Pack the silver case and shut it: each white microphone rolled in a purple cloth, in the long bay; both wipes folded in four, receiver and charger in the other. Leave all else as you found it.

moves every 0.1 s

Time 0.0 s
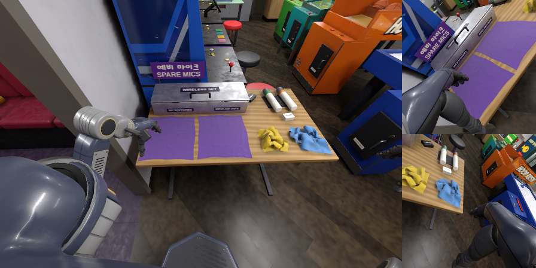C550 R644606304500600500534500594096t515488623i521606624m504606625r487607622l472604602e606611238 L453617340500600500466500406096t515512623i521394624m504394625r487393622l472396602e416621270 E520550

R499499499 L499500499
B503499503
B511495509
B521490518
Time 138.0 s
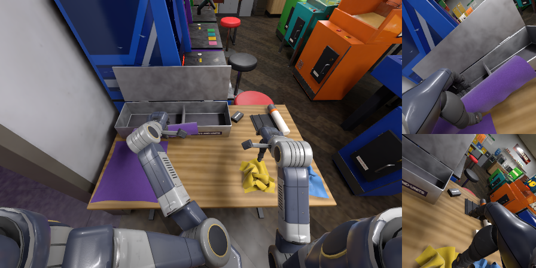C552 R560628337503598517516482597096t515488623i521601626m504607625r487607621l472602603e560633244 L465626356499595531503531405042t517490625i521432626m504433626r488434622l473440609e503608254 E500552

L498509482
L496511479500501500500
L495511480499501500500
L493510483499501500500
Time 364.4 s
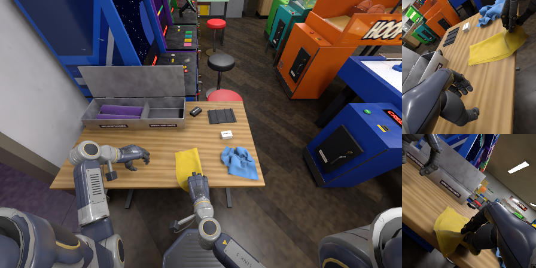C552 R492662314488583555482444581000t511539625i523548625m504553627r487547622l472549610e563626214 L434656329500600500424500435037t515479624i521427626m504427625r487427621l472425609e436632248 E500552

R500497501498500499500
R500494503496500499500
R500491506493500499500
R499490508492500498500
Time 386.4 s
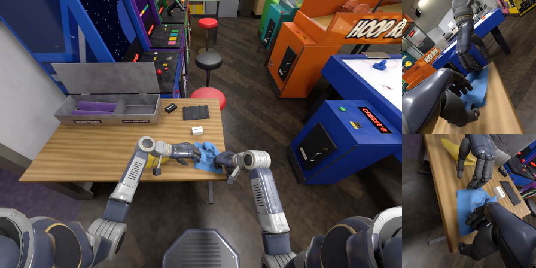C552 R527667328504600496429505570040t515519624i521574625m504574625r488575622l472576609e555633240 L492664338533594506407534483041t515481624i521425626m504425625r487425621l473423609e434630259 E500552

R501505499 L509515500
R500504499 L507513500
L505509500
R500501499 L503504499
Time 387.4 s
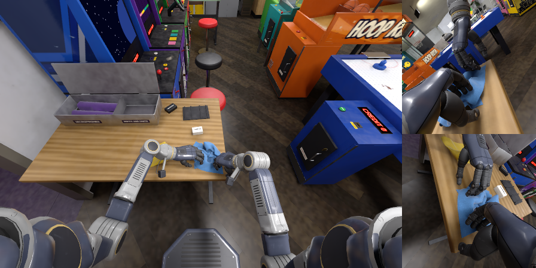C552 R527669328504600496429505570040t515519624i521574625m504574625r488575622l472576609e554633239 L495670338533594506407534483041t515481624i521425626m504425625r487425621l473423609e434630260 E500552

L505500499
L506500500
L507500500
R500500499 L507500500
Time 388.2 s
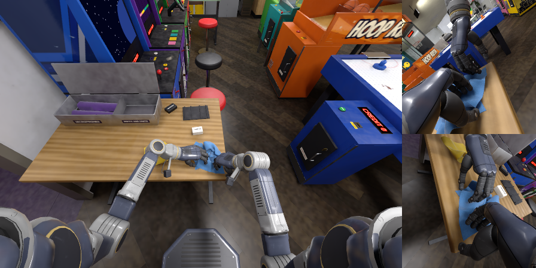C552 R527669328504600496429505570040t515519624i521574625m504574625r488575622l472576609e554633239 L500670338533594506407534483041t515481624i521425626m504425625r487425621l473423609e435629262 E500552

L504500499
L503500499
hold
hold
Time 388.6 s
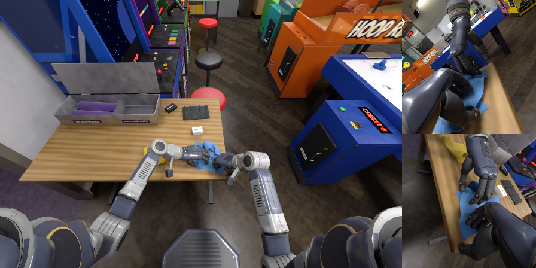C552 R527669328504600496429505570040t515519624i521574625m504574625r488575622l472576609e554633239 L501670338533594506407534483041t515481624i521425626m504425625r487425621l473423609e435629262 E500552

hold
hold
R501500499500502500500 L501499497t500495500i500503500m500502500r500506500l500506500
R503500499500503499500 L501499496500500499500t501486498i500508499m500504499
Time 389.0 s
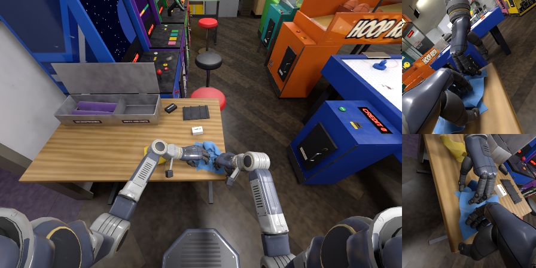C552 R527669328504600496430506571040t515519624i521574625m504574625r488575622l472576609e554633239 L501670338534594506408534483037t515478624i521427626m504426625r487428621l473426609e435630262 E500552

R504500498501504500500 L501499494t500498500i500503500m500503500r500502500l500502500
R505501498501505500500 L501498494501500499500t500495499i500504499m500503499r500504500l500504500
R504502498500505500500 L502499494501500498500t501490498i500507499m500505499r500505500l500505500
R503503498500505500500 L501500495t501490498i500506499m500504499
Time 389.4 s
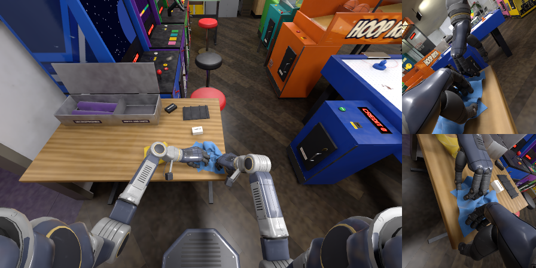C552 R529670327503600496435505576040t515519624i521574625m504574625r488575622l472576609e552632237 L502670336536593507408536483019t516468622i521435625m504432624r487434621l473432609e436630259 E500552

R502503499500504500500 L500500497500500499500t499507502i500496501m500498501r500495500l500495500
R501503499500503500500 L500500498
R500504499 L500502498t499511502
R500503499 Lt500504500
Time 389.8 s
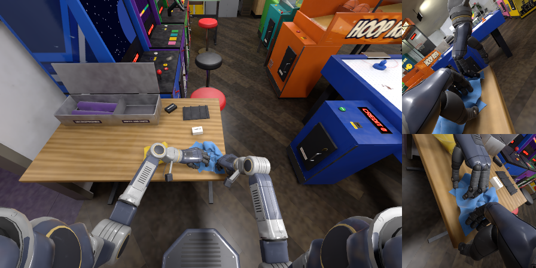C552 R529671327503600496438505579040t515519624i521574625m504574625r488575622l472576609e551632235 L502670335536593507409537483033t515477625i521430626m504429625r487428621l473426609e437631258 E500552

Li500499500
R500500499
hold
L497500498
L495500498
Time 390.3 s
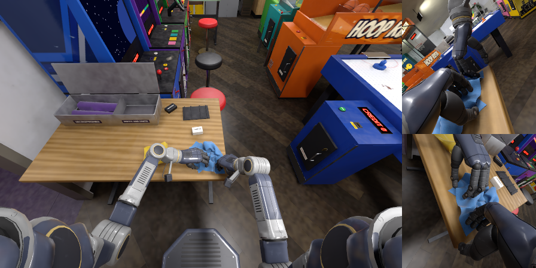C552 R529672327503600496438505578040t515519624i521574625m504574625r488575622l472576609e551632235 L501671335536593507409537483034t515477624i521429626m504429625r487428621l473426609e437631258 E500552

R500499499 L492500497
L491500497
L490500497
L490500497
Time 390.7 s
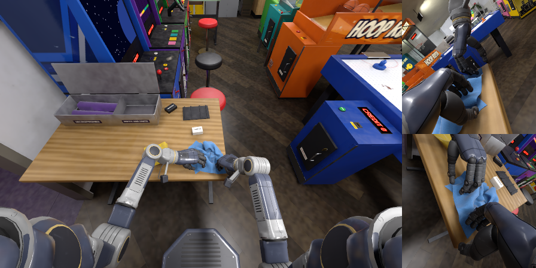C552 R529672327503600496438505578040t515519624i521574625m504574625r488575622l472576609e551632235 L497671334536593507409537483033t515477624i521429626m504429625r487428621l473426609e437631256 E500552

L490500496
L490500496t500502501
L490501497
L490501497
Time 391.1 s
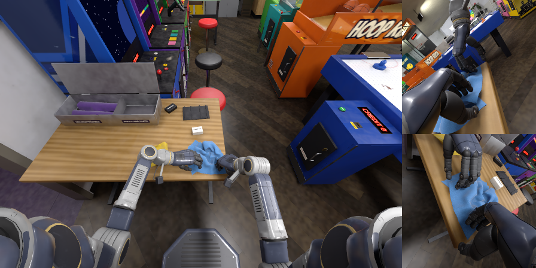C552 R529672327503600496438505578040t515519624i521574625m504574625r488575622l472576609e551632235 L493671333537593507409537483031t515475624i521429626m504429625r487428621l473426609e438631254 E500552

L490501496t500504500
L490501496
L491501497t500505500
L492501497t500506501
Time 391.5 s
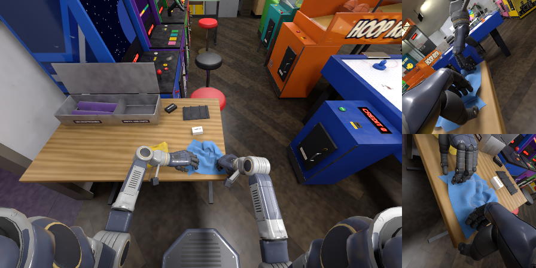C552 R529672327503600496438505578040t515519624i521574625m504574625r488575622l472576609e551632235 L489671332537593507409537483032t515476624i521429626m504429625r487428621l473426609e438632252 E500552

L494501498
L496501499t500506501
Lt500507501
hold
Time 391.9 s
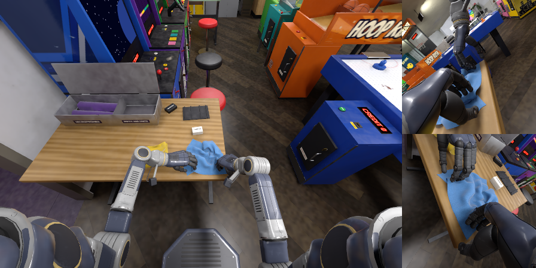C552 R529672327503600496438505578040t515519624i521574625m504574625r488575622l472576609e551632235 L487671332537593507409537483032t515476624i521429626m504429625r487428621l473426609e438632252 E500552

hold
R501501500 Lt500508501
R502502500
R502502500
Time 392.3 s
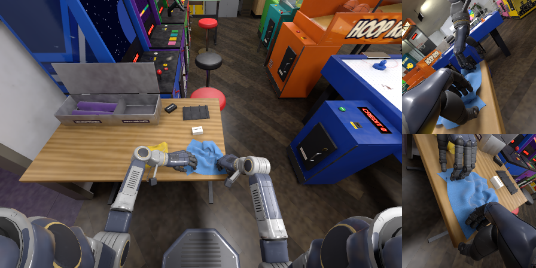C552 R530672328503600496438505578040t515519624i521574625m504574625r488575622l472576609e551632235 L487671332536593507409537483032t515476624i521429626m504429625r487428621l473426609e438632252 E500552

R502502500 Lt500509501
R502502500
Rm500501500 L500502499
Ri500501500
Lt499509501
hold
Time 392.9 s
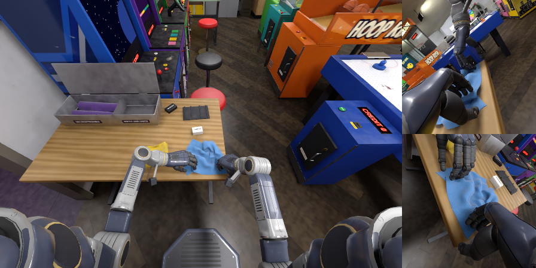C552 R530672328503600496438505578040t515519624i521574625m504574625r488575622l472576609e551632236 L487671332536593507409537483033t515477624i521429626m504429625r487428621l473426609e438632252 E500552

R500502499 L498502499
R499502499 L495502500
Rm500501501 L493502500
R498502499 L491502501
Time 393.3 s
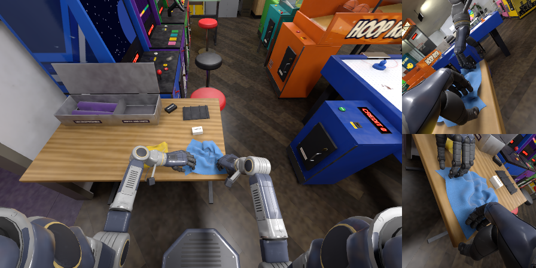C552 R530673328503600496438505579040t515519624i521574625m504574625r488575622l472576609e551632236 L485671332536593507409537483034t515477624i521429626m504429625r487428621l473426609e438632252 E500552

R497502499m500502501 L490502501
R497502499i500502501 L490502501
R497502498m500503501 L490502500
R497502498 L489503501
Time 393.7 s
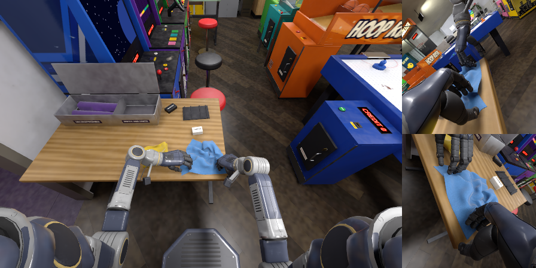C552 R529672328503600497438504579040t515519624i521573626m504574625r488575622l472576609e551632236 L481671332536593507409537483034t515478624i521429626m504429625r487428621l473426609e437632253 E500552

R496502498 L489503501
L489502501
R497502499i501502500 L490502501t499510501
R497502499 L490502501
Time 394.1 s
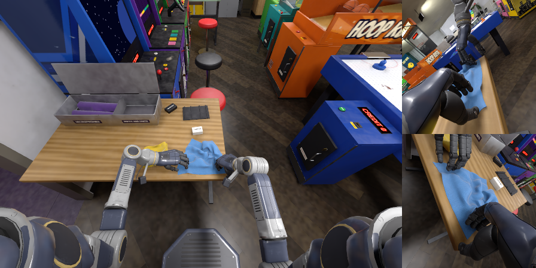C552 R528672328503600497438505579040t515519624i521574625m504574625r488575622l472576609e552632236 L477671333536593507409537483034t515477624i521429626m504429625r487428621l473426609e436631253 E500552

R497502498i501503500 L491502501
R497502498 L492502500
L494503500t499509500
L495503500
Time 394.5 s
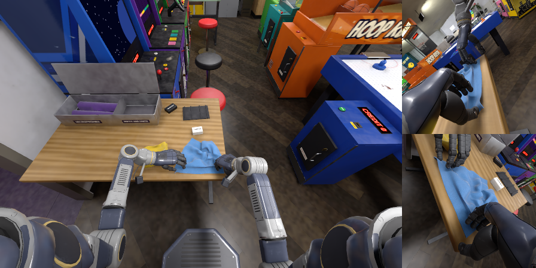C552 R527672328503600497438505579041t515519624i521575625m504575625r488575622l472576609e552632236 L474671333536593507409537484033t515477624i521429626m504429625r487428621l473426609e435631254 E500552

hold
Ri500501501 Lt498510501
L499502500
Ri500500501
Ri500500499
Ri500500499
Lt498513501i500497500m500497500r500497500l500497500
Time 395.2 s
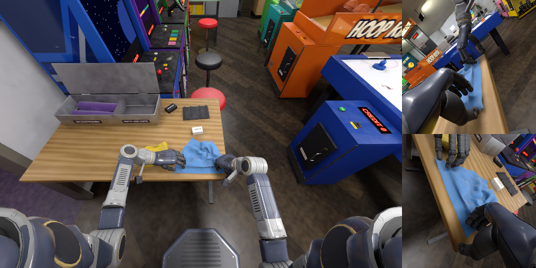C552 R527672328503600497438504579041t515519624i521575625m504575625r488575622l472576609e552632236 L474671333536593507409537483034t515478624i521429626m504429625r487428621l473426609e435631254 E500552

R499500498499501499500 L500499500500498501500t498514501
R499498498499502500500 L500495499499494502500
R500495499500502500500i500499500 L500493499499490504500
R501493499500503500500m500499500 L501491499499488506500
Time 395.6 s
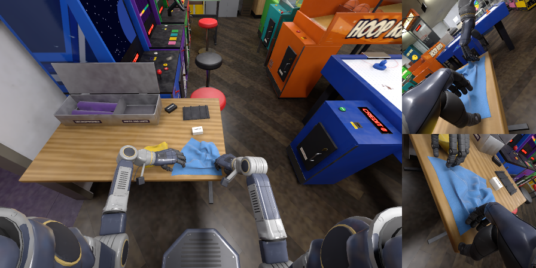C552 R527671328503600496441505580042t515519624i521575625m504576626r488575622l472576609e552632235 L474669333531595509409532473050t513491625i521426626m504426625r487425621l473423609e438632250 E500552

R500493498500504500500 L502492498497487505500t501495500
R499495499500504500500 L501496498496486504500t501491500
R499496500500504500500 L501498498496486504500t501491500
R499496501500505500500 L501498498496486505500t501495499
